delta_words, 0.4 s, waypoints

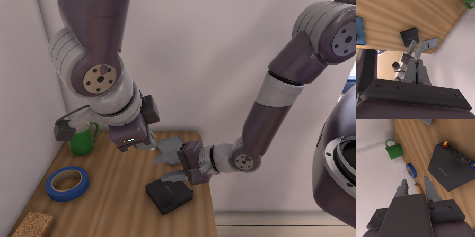R -28 454 462, -83 48 28, 41 87 -28, 44. L -53 288 367, 21 86 47, -22 -42 88, 8. Camera 553, 1 54 84, 100 -3 0

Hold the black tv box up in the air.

R left 4 down 22 away 6 tipaway 6 cw 5 tipright 7 L up 1 tipaway 0 close 7
